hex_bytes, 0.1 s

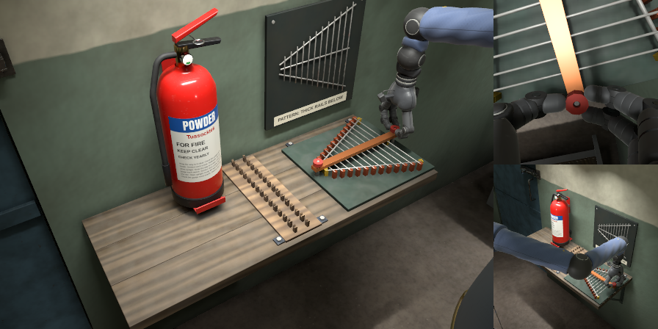R 465 869 1225, 0 100 0, -23 0 97, 19, tips 0 -23 159, 15 20 159, -15 19 160. Base. Camera 925, -1 63 77, 100 2 0

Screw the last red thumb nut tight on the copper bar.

8008008008067FCA15D7D8007F17FF800814805800815804800800800
